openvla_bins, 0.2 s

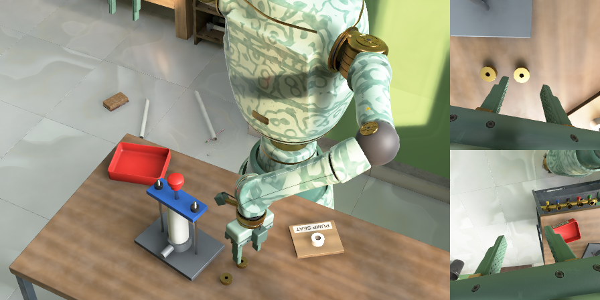R -279 -380 1898, -9 77 63, 92 31 -25, 62. L 53 245 1661, -5 72 69, 77 -42 49, 52. Base. Camera 1394, 1 -71 -70

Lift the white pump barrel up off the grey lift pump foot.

116 145 124 120 86 109 143 141 119 121 126 91 102 121 128 128 128
